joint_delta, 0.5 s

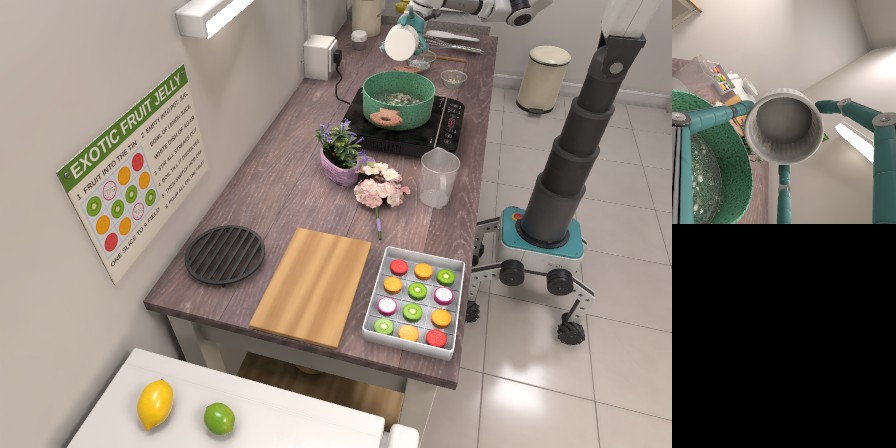R joints 36 18 -35 86 121 -56 -15, 584 164 259, 1 99 11, 86 -6 50, 82, tips 0 -46 199, 41 25 199, -42 25 199. Torso joints 500. Base. Camera 412 1464 808, 20 -69 -69, -96 -27 0

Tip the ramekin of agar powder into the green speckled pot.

R670641367526347417711486t500510499i487494499m514493499 B500500500
